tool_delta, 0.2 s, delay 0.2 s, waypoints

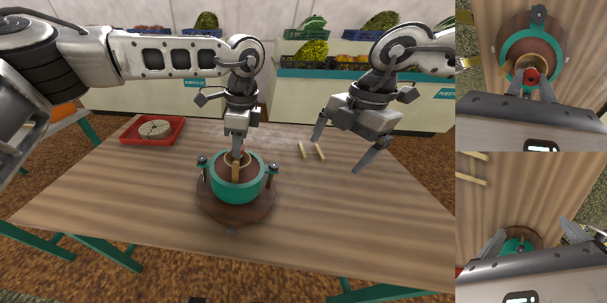R 261 242 279, 0 100 0, 37 0 -93, 110. L 27 258 310, 0 100 0, 22 0 98, 31. Base. Head 3 41. Camera 439, 0 66 75, 100 0 0

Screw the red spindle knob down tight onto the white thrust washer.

R500500500500500498500 L500500500500500602469 B499500500 E500496
